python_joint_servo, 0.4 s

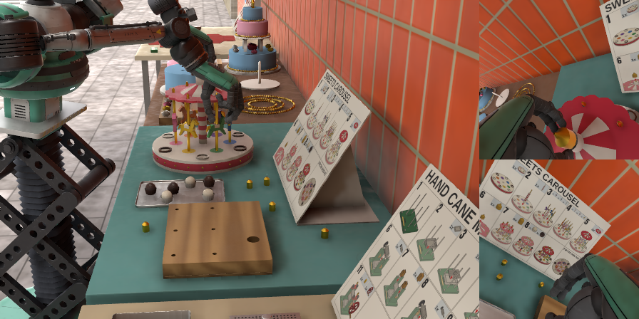R joints 113 54 -103 104 74 -60 45, 570 -176 189, 0 0 -100, 98 19 0, 21, tips 13 20 124, 21 55 126, 7 57 125, -10 40 66, -22 39 59. L joints 142 34 -121 122 92 -94 128, 427 143 226, -1 1 -100, -61 -79 0, 31, tips 16 -24 124, 24 -70 125, 6 -70 125, -10 -41 66, -21 -39 59. Torso joints 256. Base. Camera 858 -1389 573, -19 91 -37, 98 20 -1
right.servo_j([1.966, 0.938, -1.793, 1.815, 1.288, -1.045, 0.793])
right.gripper.move(0.021)
right.move_thumb(0.013, 0.020, 0.124)
right.move_index(0.021, 0.055, 0.126)
right.move_middle(0.007, 0.057, 0.125)
right.move_ring(-0.010, 0.040, 0.066)
right.move_little(-0.022, 0.039, 0.059)
left.servo_j([2.476, 0.585, -2.106, 2.123, 1.613, -1.640, 2.239])
left.gripper.move(0.031)
left.move_thumb(0.016, -0.024, 0.124)
left.move_index(0.024, -0.070, 0.125)
left.move_middle(0.006, -0.070, 0.125)
left.move_ring(-0.010, -0.041, 0.066)
left.move_little(-0.021, -0.039, 0.059)
torso.move(0.256)
base.move(0.000, 0.000, 0.000)

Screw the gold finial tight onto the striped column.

right.move_little(-0.021, 0.039, 0.059)
left.servo_j([2.473, 0.580, -2.101, 2.123, 1.609, -1.635, 2.233])
left.gripper.move(0.024)
left.move_thumb(0.015, -0.029, 0.124)
left.move_index(0.024, -0.065, 0.125)
left.move_middle(0.006, -0.066, 0.125)
left.move_little(-0.021, -0.039, 0.058)
